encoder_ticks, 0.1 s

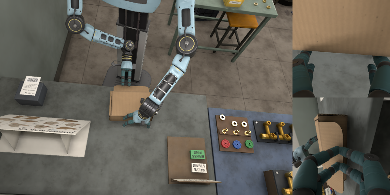R joints 32 7 -112 84 -36 -81 -70, 356 72 50, 88 20 -44, -43 -9 -90, 0, tips 19 -8 128, 19 2 125, -19 2 124, -19 -7 127. L joints 68 23 -102 47 98 -56 -56, 568 188 53, 2 -17 -98, -23 96 -17, 112, tips 19 66 131, 19 -66 131, -19 -66 131, -19 66 131. Torso joints 854. Base. Camera 934 198 1062, -46 1 -89, -21 97 12
2415,2123,771,3003,1635,1132,1256,0,19,-8,128,19,2,125,-19,2,124,-19,-7,127,2819,2311,893,2580,3169,1406,1411,112,19,66,131,19,-66,131,-19,-66,131,-19,66,131,854,0,0,2048

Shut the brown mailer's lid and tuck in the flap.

2415,2122,772,3001,1638,1133,1255,0,19,-9,129,19,6,127,-19,7,127,-19,-7,128,2819,2310,893,2579,3169,1406,1410,112,19,66,131,19,-66,131,-19,-66,131,-19,66,131,854,0,0,2048
